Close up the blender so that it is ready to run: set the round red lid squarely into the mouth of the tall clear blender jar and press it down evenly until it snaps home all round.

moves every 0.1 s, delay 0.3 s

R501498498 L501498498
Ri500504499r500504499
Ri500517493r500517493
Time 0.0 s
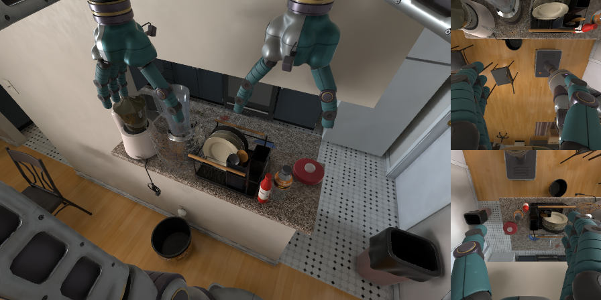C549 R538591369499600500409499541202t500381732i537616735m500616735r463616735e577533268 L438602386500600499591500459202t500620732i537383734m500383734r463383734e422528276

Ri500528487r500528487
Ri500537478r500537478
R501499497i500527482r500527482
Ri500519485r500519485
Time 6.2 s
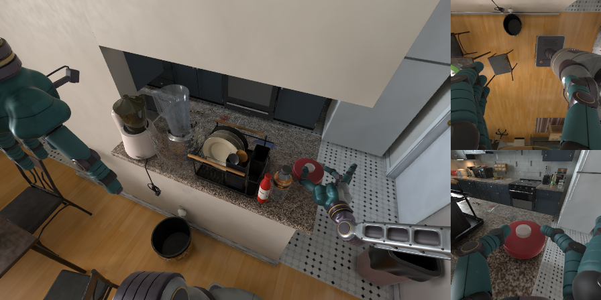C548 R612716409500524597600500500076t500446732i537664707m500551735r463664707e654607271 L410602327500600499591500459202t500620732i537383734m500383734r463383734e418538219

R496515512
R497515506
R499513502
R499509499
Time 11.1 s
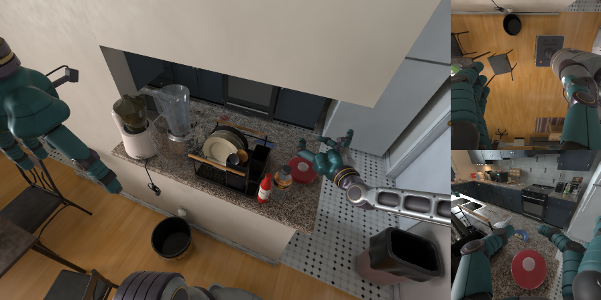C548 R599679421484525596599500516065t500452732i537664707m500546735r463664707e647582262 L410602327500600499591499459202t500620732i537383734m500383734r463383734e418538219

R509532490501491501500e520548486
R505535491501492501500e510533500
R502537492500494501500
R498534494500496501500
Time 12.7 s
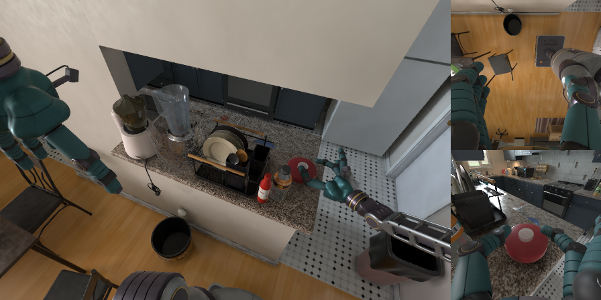C548 R605712413458524588590500543075t500447732i537664707m500550735r463664707e664620254 L410601327500600499591500459202t500620732i537383734m500383734r463383734e417538219

R492510513
R492514514e499521514
R492518511e500524511
R495519507e500524509
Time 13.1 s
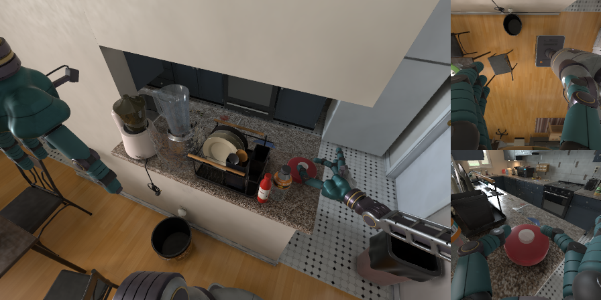C548 R604713416458524588590500543075t500447732i537664707m500550735r463664707e663621256 L410601327500600499591500459202t500620732i537383734m500383734r463383734e418538219

R497518502
R499515500
R500510499
R500507499
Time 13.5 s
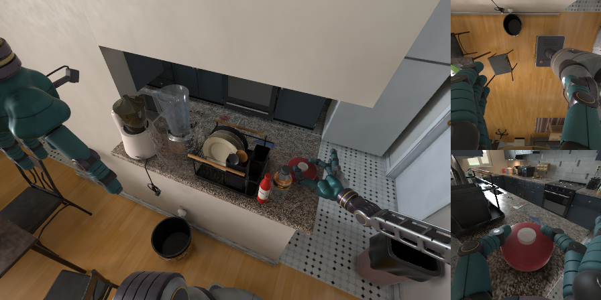C549 R601721420458524588590500543075t500447732i537664707m500550735r463664707e663630260 L410602327500600499591500459202t500620732i537383734m500383734r463383734e417538218

hold
hold
R500502499t500499500
hold
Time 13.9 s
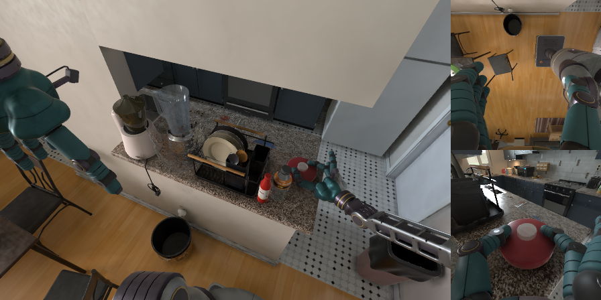C548 R601725420458523588590500543075t500447732i537664707m500550735r463664707e663634262 L410602327500600499591500459202t500620732i537383734m500383734r463383734e418538219

Rt500501500
Rt500506500m500494500
Rt500512500m500488500
Rt500512500
Rt500513500m500487500
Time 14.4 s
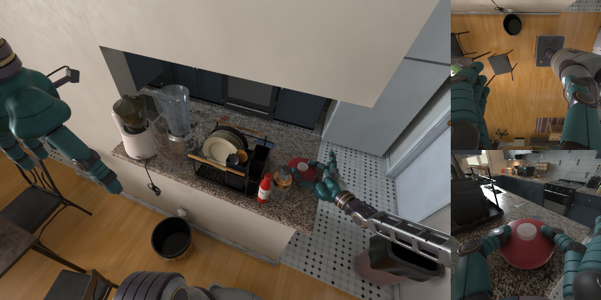C548 R601725421458523588590501543075t500447732i537664707m500550735r463664707e663634262 L410602327500600499591500459202t500620732i537383734m500383734r463383734e418538219

Rt500513499m500487499
Rt500514499m500486499
Rt500514499m500498499
Rt500505498i500499501m500492497r500499501
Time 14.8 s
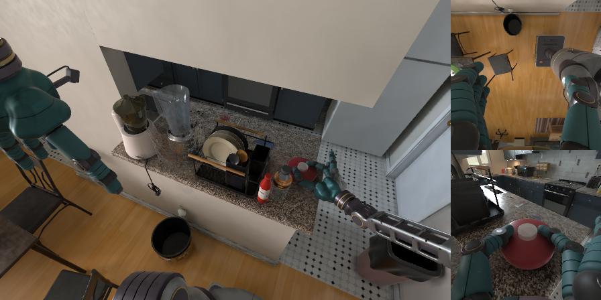C548 R601725421458523588590501543059t500455733i537664707m500542735r463664707e663634262 L410602327500600499591500459202t500620732i537383734m500383734r463383734e418538219

Rt500510496i500492507m500481494r500492507
R501503499t500516493i500490508m500470490r500490508
R501499498t500518494i500490508m500470490r500490508
R499493497t500517495i500490508m500471490r500490508
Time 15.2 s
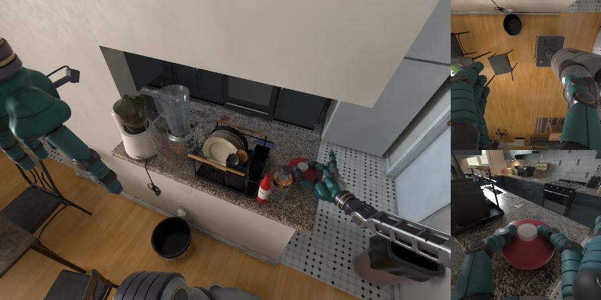C548 R601725421458523588590501543051t500461733i537663707m500540735r463663707e663634262 L410602327500600499591500459202t500620732i537383734m500383734r463383734e418538219

R499485497i500490507r500490507
R499475498i500489507r500489507
R499473499i500489507m500473491r500489507
R500476499i500489506r500489506e499484497
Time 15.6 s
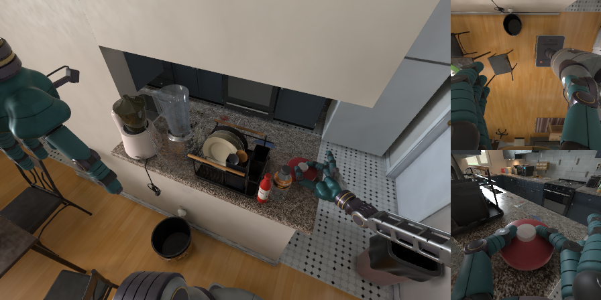C549 R601724420458524588590501543044t500463731i537651718m500535734r463651718e663633261 L410602327500600499591500459202t500620732i537383734m500383734r463383734e417538218

R499484499i500489506r500489506e499492499
Ri500489506r500489506e500498499
Ri500489505r500489505
hold
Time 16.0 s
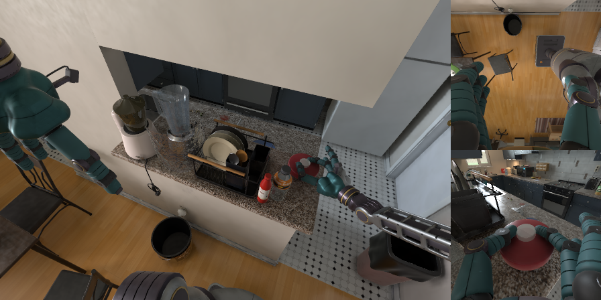C548 R602715420459524588590500543043t500463731i537637726m500535734r463637726e663626260 L410602327500600499591500459202t500620732i537383734m500383734r463383734e418538218

hold
R499492499
R499485500
R497474502
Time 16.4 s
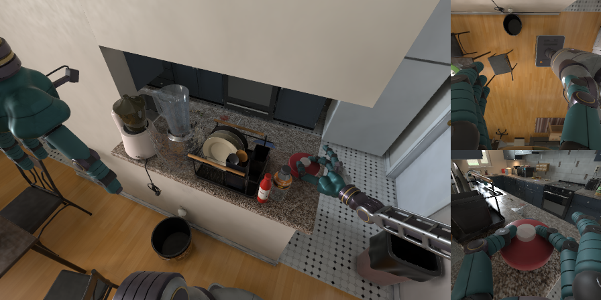C549 R601714420458524588590500543043t500463731i537625732m500535734r463625732e663625259 L410602327500600499591500459202t500620732i537383734m500383734r463383734e417538218

R495466505
R490455510
R485449513e492470503
R478446515500501500500e490470505
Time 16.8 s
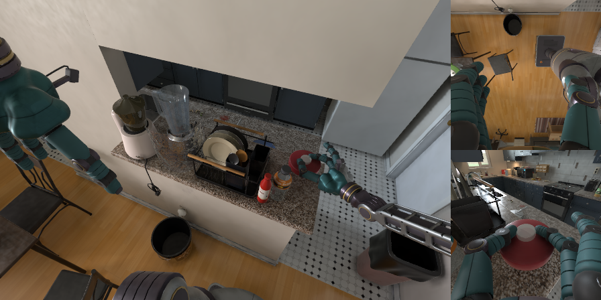C549 R601708421458524588590500543043t500463731i537624732m500535734r463624732e662621259 L410602327500600499591500459202t500620732i537383734m500383734r463383734e417538218

R474447515500502499500e486466509
R468448513501503499500e478455516
R465450511501504500500e470446521
R459454508501505500500
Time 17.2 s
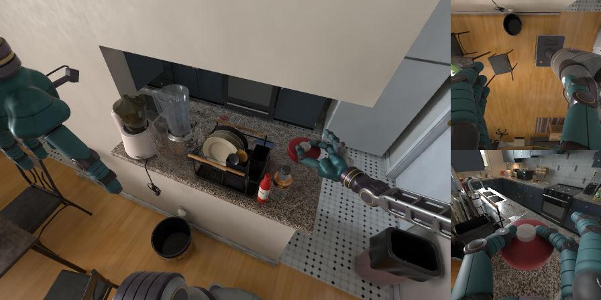C548 R595688426459524588591501542043t500463731i537624732m500535734r463624732e659608260 L410601327500600499591500459202t500620732i537383734m500383734r463383734e417538218

R457457507501506500500
R454459504500507499500
R453461501500507499500
R450463498500507499500
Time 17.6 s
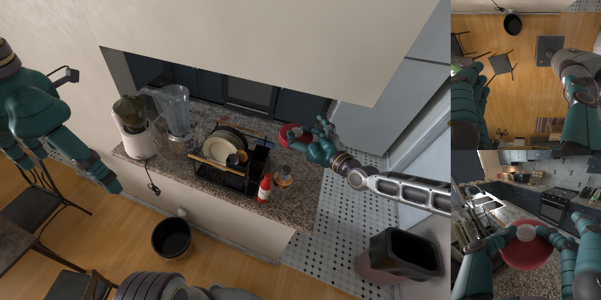C549 R580669431464524590593500537043t500463731i537624732m500535734r463624732e648588267 L410602327500600499591500459202t500620732i537383734m500383734r463383734e418538218

R449466496500508499500
R448468495500508500500
R447470493500508500500
R446472492499508499500
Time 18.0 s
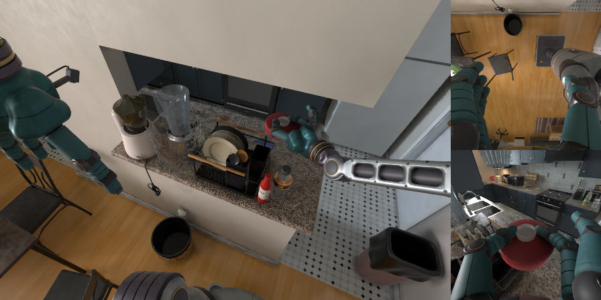C549 R562655432473524593596500527043t500463731i537624732m500535734r463624732e628566274 L410602327500600499591500459202t500620732i537383734m500383734r463383734e418538218

R445473492499508499500
R444474492500507499500
R444476492500507500500
R444477493500507500500
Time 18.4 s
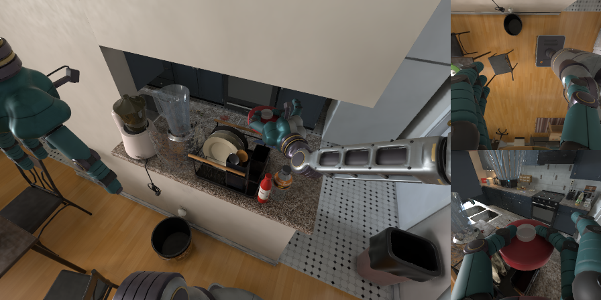C549 R541644430484524596599500517043t500463731i537624732m500535734r463624732e608551278 L410602327500600499591500459202t500620732i537383734m500383734r463383734e418538218

R443477495500506500500
R442479497500505500500
R442480500500504500500
R443481503500504500500
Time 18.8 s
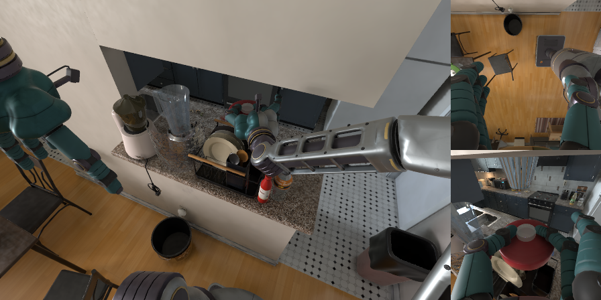C549 R519635428493524597600500507043t500463731i537624732m500535734r463624732e589544282 L411602327500600499591500459202t500620732i537383734m500383734r463383734e418538218

R443482506
R444484510501501500500
R446485514501501500500
R447488519501500500500
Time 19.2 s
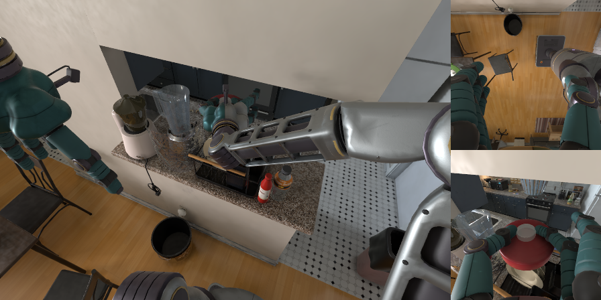C549 R496628429500525597600500500043t500463731i537624732m500535734r463624732e572543288 L411602327500600499591500459202t500620732i537383734m500383734r463383734e419538218

R448489523
R450493528
R452494530
R455496531502497500500
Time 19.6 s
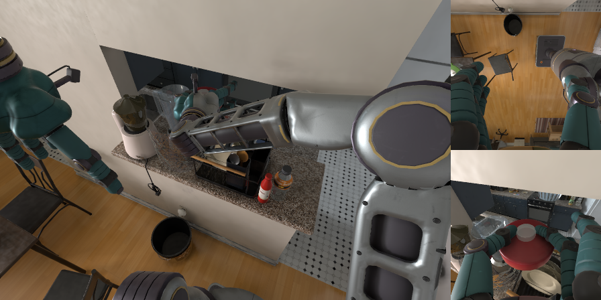C549 R474623436502525597600500498043t500463731i537624732m500535734r463624732e556546296 L411602327500600499591500459202t500620732i537383734m500383734r463383734e419538218

R458497531
R465499528502497501500
R471499524
R479499518
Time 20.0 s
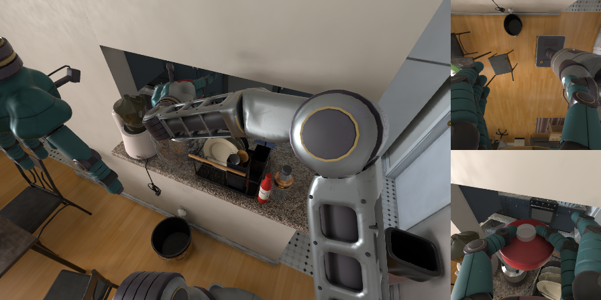C549 R455622448502525597600499499043t500463731i537624732m500535734r463624732e541555306 L411602327500600499591500459202t500620732i537383734m500383734r463383734e419538218

R485499513
R492498508
R498497504
hold
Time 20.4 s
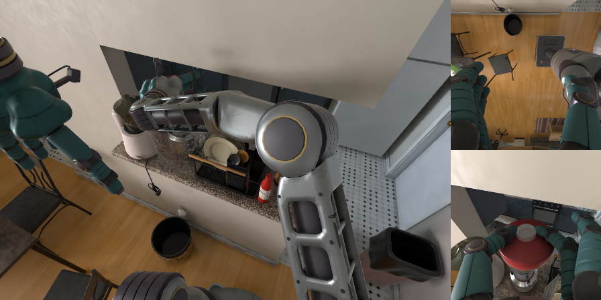C549 R443623458501525597600500499043t500463731i537624732m500535734r463624732e530564312 L412602327500600499591500459202t500620732i537383734m500383734r463383734e419538217

hold
R502498499
hold
hold
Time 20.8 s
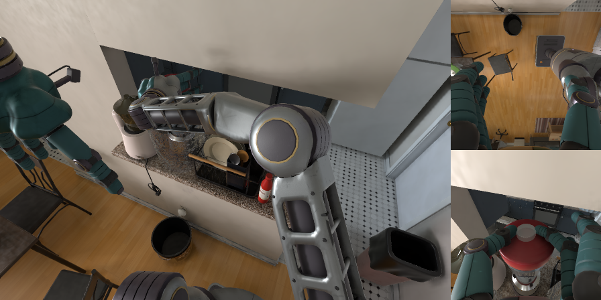C549 R441623460500524597600500500043t500463731i537624732m500535734r463624732e528566314 L412602327500600499591500459202t500620732i537383734m500383734r463383734e419538218

R500500496
R500502495
R500504495
R500504497
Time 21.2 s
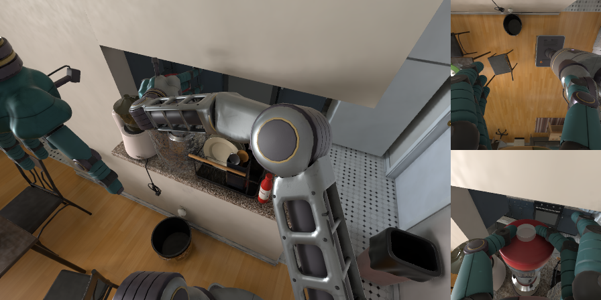C549 R441623460499524597600500501043t500463731i537624732m500535734r463624732e528566314 L411602327500600499591499459202t500620732i537383734m500383734r463383734e419538218

R501504497
R501503498
R501503498
R501504498
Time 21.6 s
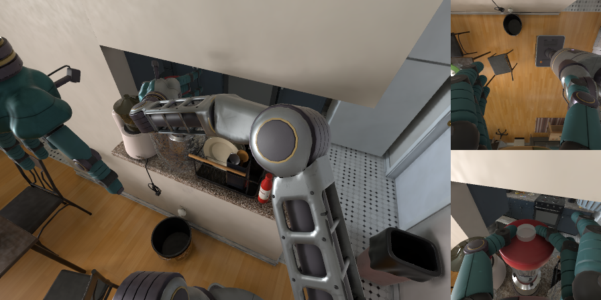C549 R440626459499524597600500501043t500463731i537624732m500535734r463624732e528566314 L411602327500600499591499459202t500620732i537383734m500383734r463383734e419538218

R501507497
R501511498
R500515498
R500518498
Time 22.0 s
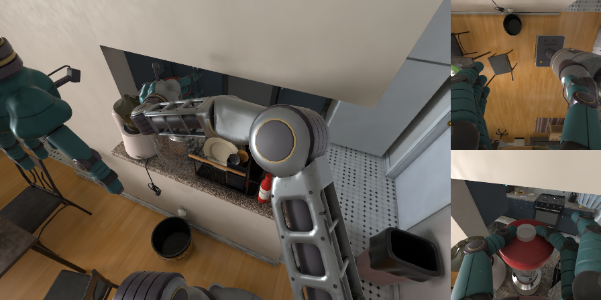C549 R441627459499523597600501501043t500463731i537624732m500535734r463624732e527567315 L411602327500600499591499459202t500620732i537383734m500383734r463383734e419538218

R500519498
R500518498
R500512498
R499506498
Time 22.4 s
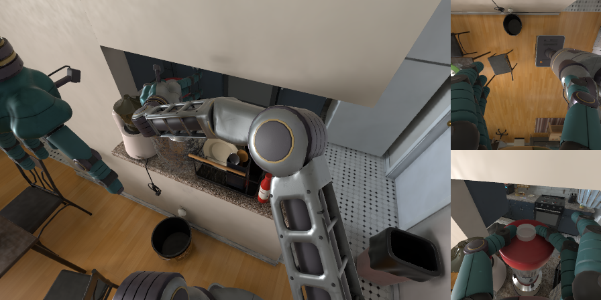C548 R440628460499522598600502501043t500463731i537624732m500535734r463624732e527568316 L411602327500600499591500459202t500620732i537383734m500383734r463383734e419538219

R499501498
R500497498
R500495497
R500495497
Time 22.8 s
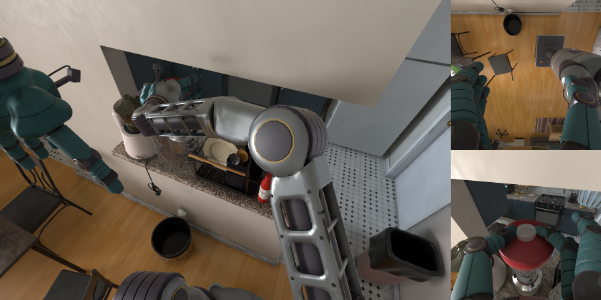C548 R440627460499523597600501501043t500463731i537624732m500535734r463624732e527568316 L411602327500600499591499459202t500620732i537383734m500383734r463383734e419538219

R501495497
hold
hold
hold
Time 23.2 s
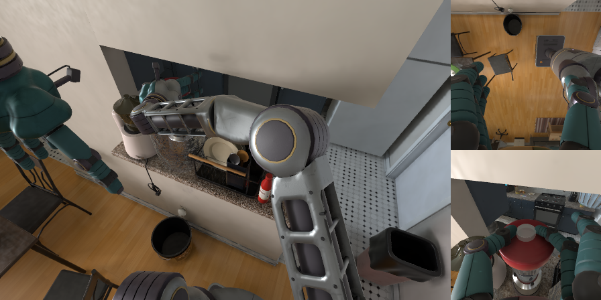C549 R440627459499524597600501501043t500463731i537624732m500535734r463624732e528567314 L411602327500600499591499459202t500620732i537383734m500383734r463383734e419538218

hold
hold
R501497497t500508498m500486496
Rt500501500m500499500
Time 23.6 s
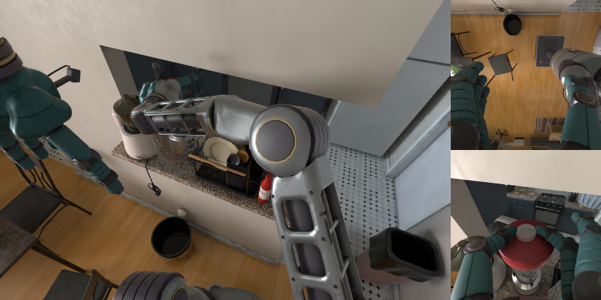C549 R441627459499524597600500501043t500463731i537624732m500535734r463624732e528567314 L412602327500600499591499459202t500620732i537383734m500383734r463383734e419538217

R501498497t500499500m500501500
R501497497t500498500m500502500
R501495494t500498500m500501500
R501491489t500497500m500502500
R500489478t500491500i500517492m500509500r500517492
R500489467t500487500i500527485m500513500r500527485
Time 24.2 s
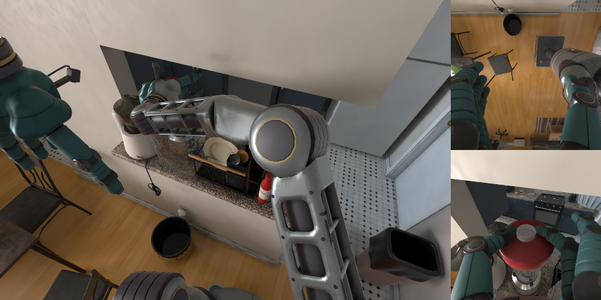C549 R441626459499524597600500501048t500461731i537624732m500538734r463624732e528567314 L412602327500600499591500459202t500620732i537383734m500383734r463383734e419538218

R501490455i500522487r500526485
R502492447t500493500i500521485r500521485
R501495443i500515489r500515489e506481481
R501496444i500512491r500510491
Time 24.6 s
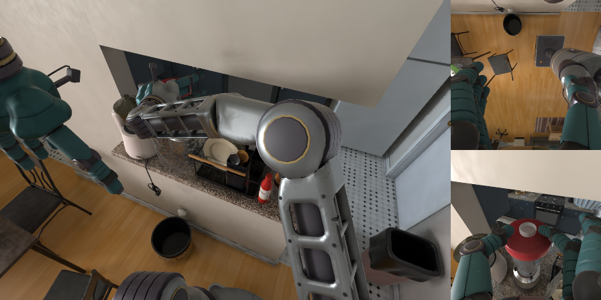C549 R440623450498523597600500502067t500452732i537643722m500547735r463644722e530562310 L411602327500600499591499459202t500620732i537383734m500383734r463383734e419538218

R501498450i500507495r500505495
R500497457t500499500r500502498
R500499466r500506494
R500499475i500501499r500506494
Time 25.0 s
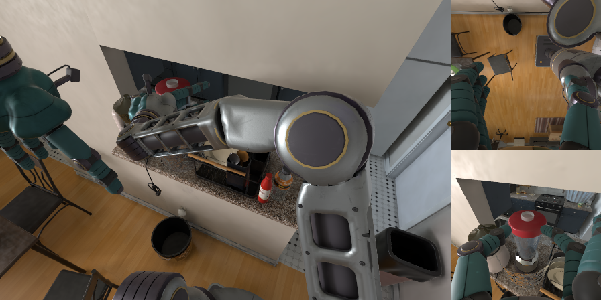C549 R441621428498523597600500502075t500448732i537661709m500551734r463661710e534552302 L411601327500600499591499459202t500620732i537383734m500383734r463383734e419538218

R502499486r500506494
Rr500504496
Rr500504497
hold
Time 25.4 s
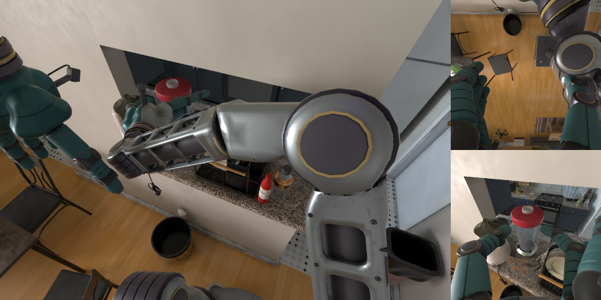C548 R441621416498523597600500502075t500447732i537664707m500551734r463658712e534547297 L411602327500600499591499459202t500620732i537383734m500383734r463383734e419538219

Rr500506494
hold
hold
R501498496
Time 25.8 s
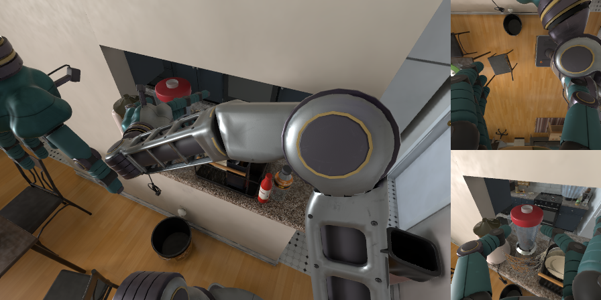C549 R441621416499524597600500501076t500447732i537664706m500551734r463661710e534547296 L411602327500600499591499459202t500620732i537383734m500383734r463383734e419538218

hold
R501497497
hold
R501498498
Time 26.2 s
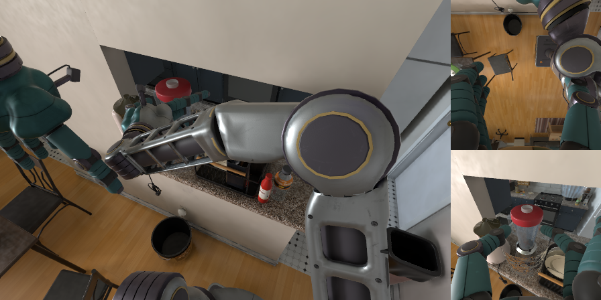C549 R441621415499524597600500501076t500447732i537664706m500551734r463664707e534547296 L411601327500600499591499459202t500620732i537383734m500383734r463383734e419538218

hold
hold
hold
hold
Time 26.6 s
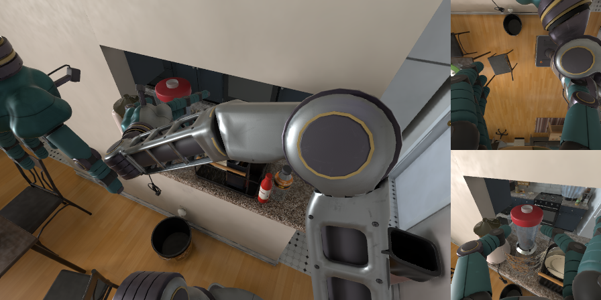C549 R441621415499524597600500501076t500447732i537664706m500551734r463664706e534547296 L411602327500600499591499459202t500620732i537383734m500383734r463383734e419538218

hold
hold
hold
hold
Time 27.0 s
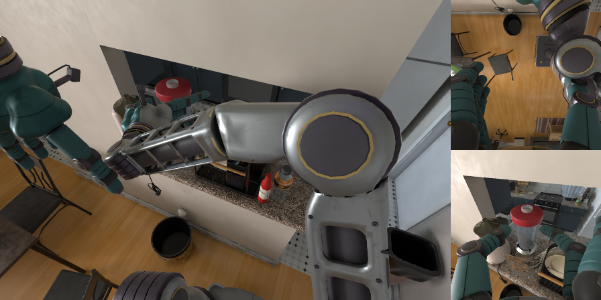C549 R441621415499524597600500501076t500447732i537664706m500551734r463664706e534547296 L411602327500600499591499459202t500620732i537383734m500383734r463383734e419538218

hold
